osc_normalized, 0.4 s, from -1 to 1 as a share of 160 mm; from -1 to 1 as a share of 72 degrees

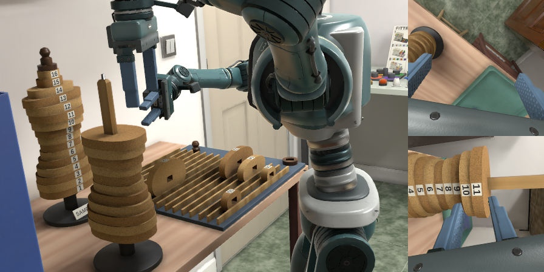R 424 -28 329, 20 96 -21, -6 23 97, 33. L 316 327 468, 0 0 -100, 0 100 0, 110. Base. Camera 64 1143 654, 18 -94 -31, -98 -16 -8

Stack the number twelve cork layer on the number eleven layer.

[0.049, -0.181, -0.235, -0.180, -0.032, 0.147, 0.40, 0.000, 0.000, 0.000, 0.000, 0.000, 0.000, -1.00, 0.000, 0.000, 0.000]
